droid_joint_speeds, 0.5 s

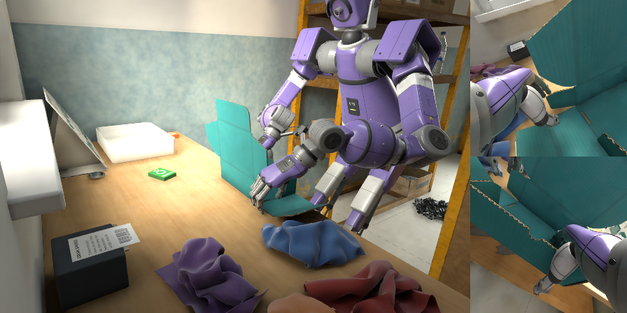R joints 52 26 -55 118 1 -86 57, 447 -41 750, 2 0 -100, 100 5 3, 96, tips 15 -9 123, 21 108 122, 4 114 120, -13 108 121. L joints 58 36 -27 92 49 -62 22, 584 182 794, -4 -33 -94, -99 12 0, 53, tips 16 -13 124, 21 -81 125, 4 -81 125, -13 -82 122. Torso joints 384. Base. Camera 1041 740 1155, -50 -80 -33, -85 53 2

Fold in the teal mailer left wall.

[0.00, 0.00, 0.00, 0.00, 0.00, 0.01, 0.00, 0.00, 0.000, 0.000, 0.000, 0.000, 0.000, 0.000, 0.000, 0.000, 0.000, 0.000, 0.000, 0.000, -0.32, 0.14, 0.13, 0.29, 0.07, 0.09, 0.10, 0.44, 0.000, 0.000, 0.000, 0.000, 0.000, 0.000, 0.000, 0.000, 0.000, 0.000, 0.000, 0.000, 0.000, 0.000, 0.000, 0.000]
